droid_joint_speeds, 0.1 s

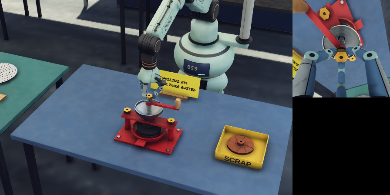R joints 6 45 64 0 66 55, 624 -67 1003, -1 0 -100, 49 -87 0, 26, tips 0 -21 147, 19 10 146, -18 11 147. Torso joints 308. Base. Camera 2041 475 2047, -77 -30 -57, -36 93 0

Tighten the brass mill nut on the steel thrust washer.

[0.00, 0.01, -0.02, 0.02, 0.02, 2.00, 0.92, 0.000, 0.000, 0.000, 0.000, 0.000, 0.000, 0.000, 0.000, 0.000, 0.000, 0.000, 0.000, 0.00]
